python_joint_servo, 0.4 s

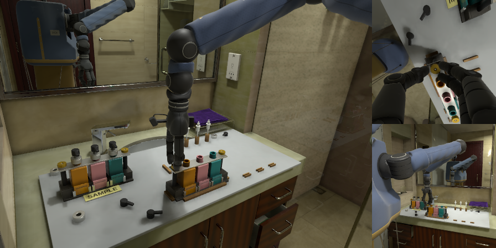R joints 113 37 -128 114 -62 8 -164, 699 -216 948, 0 0 -100, 84 -54 0, 19, tips 0 -22 176, 15 20 178, -15 20 178. Torso joints 733. Base. Camera 192 242 1348, 67 -65 -37, -68 -73 6
arm.servo_j([1.979, 0.638, -2.228, 1.982, -1.081, 0.142, -2.868])
arm.gripper.move(0.019)
arm.move_thumb(0.000, -0.022, 0.176)
arm.move_index(0.015, 0.020, 0.178)
arm.move_middle(-0.015, 0.020, 0.178)
torso.move(0.733)
base.move(0.000, 0.000, 0.000)

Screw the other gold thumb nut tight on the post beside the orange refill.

arm.servo_j([1.954, 0.649, -2.203, 1.979, -1.096, 0.126, -2.647])
arm.gripper.move(0.000)
arm.move_thumb(0.000, -0.016, 0.174)
arm.move_index(0.015, 0.013, 0.177)
arm.move_middle(-0.015, 0.014, 0.177)
